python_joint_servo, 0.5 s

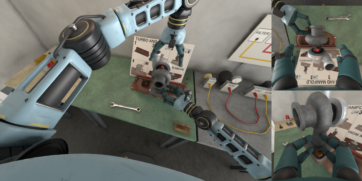R joints 2 52 -34 121 -117 8 -111, 480 -87 176, 67 72 -17, 73 -68 0, 19, tips 19 -18 131, 19 17 131, -19 18 132, -19 -17 131. L joints 102 -6 -80 48 92 -104 -41, 531 -45 347, 1 1 -100, 9 100 1, 112, tips 19 66 131, 19 -66 131, -19 -66 131, -19 66 131. Torso joints 802. Base. Head 11 54. Camera 128 12 633, 57 12 -81, 20 -98 0
right.servo_j([0.028, 0.912, -0.595, 2.109, -2.048, 0.134, -1.934])
right.gripper.move(0.019)
right.move_thumb(0.019, -0.018, 0.131)
right.move_index(0.019, 0.017, 0.131)
right.move_middle(-0.019, 0.018, 0.132)
right.move_ring(-0.019, -0.017, 0.131)
left.servo_j([1.781, -0.102, -1.393, 0.834, 1.609, -1.821, -0.707])
left.gripper.move(0.112)
left.move_thumb(0.019, 0.066, 0.131)
left.move_index(0.019, -0.066, 0.131)
left.move_middle(-0.019, -0.066, 0.131)
left.move_ring(-0.019, 0.066, 0.131)
torso.move(0.802)
base.move(0.000, 0.000, 0.000)
head.move(0.200, 0.943)

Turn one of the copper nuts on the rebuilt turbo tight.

right.servo_j([-0.090, 0.945, -0.526, 2.173, -2.075, 0.111, -1.931])
right.move_thumb(0.019, -0.017, 0.131)
right.move_index(0.019, 0.018, 0.131)
right.move_middle(-0.019, 0.014, 0.130)
right.move_ring(-0.019, -0.017, 0.130)
left.servo_j([1.781, -0.094, -1.391, 0.851, 1.610, -1.821, -0.699])
left.move_middle(-0.019, -0.067, 0.131)
left.move_ring(-0.019, 0.067, 0.131)
